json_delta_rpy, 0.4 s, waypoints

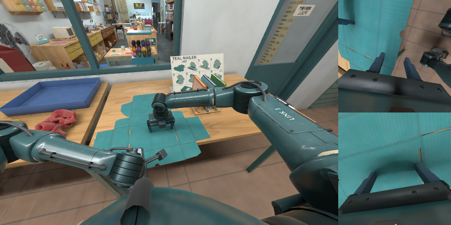R 521 -55 16, 19 0 -98, 1 -100 0, 106. L 321 52 41, 41 0 -91, -91 -2 -41, 53. Base. Head -11 41. Camera 110 -17 492, 74 -15 -66, -20 -98 0

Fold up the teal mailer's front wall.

{"right": {"position": {"x": -0.1, "y": -0.1, "z": -9.8}, "rotation": {"roll": 0.2, "pitch": 0.1, "yaw": 0.1}}, "left": {"position": {"x": 18.4, "y": -0.2, "z": -33.9}, "rotation": {"roll": -0.1, "pitch": -9.5, "yaw": 0.7}}, "base": {"forward": 0.1, "left": -0.1, "turn_left": 0.0}, "head": {"pan": 0.1, "tilt": 0.0}}
